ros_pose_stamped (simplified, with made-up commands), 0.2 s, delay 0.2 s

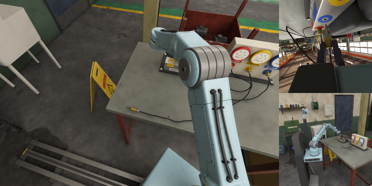R 585 408 140, 62 -48 -62, 61 79 0, 16. Base. Camera -5 230 617, 43 35 -83, 63 -77 0
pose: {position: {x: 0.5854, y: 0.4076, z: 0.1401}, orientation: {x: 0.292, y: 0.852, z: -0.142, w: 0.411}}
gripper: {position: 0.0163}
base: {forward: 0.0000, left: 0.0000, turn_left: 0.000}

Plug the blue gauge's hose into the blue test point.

pose: {position: {x: 0.5982, y: 0.3984, z: 0.1234}, orientation: {x: 0.287, y: 0.852, z: -0.142, w: 0.415}}
gripper: {position: 0.0005}
base: {forward: 0.0001, left: -0.0002, turn_left: 0.000}
